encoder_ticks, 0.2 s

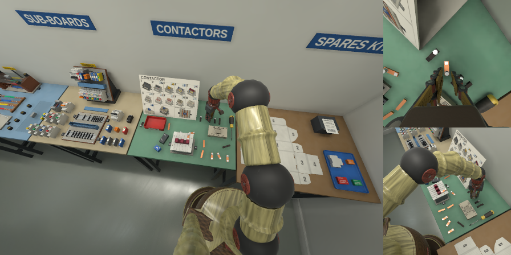R joints -31 38 28 74 0 39 -36, 599 339 41, 0 0 -100, 92 -39 0, 24. Torso joints 257. Camera 37 224 929, 43 20 -88, 43 -90 0
1699,2484,2367,2891,2048,2492,1637,24,257

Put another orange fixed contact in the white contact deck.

1698,2498,2371,2885,2048,2481,1637,24,257
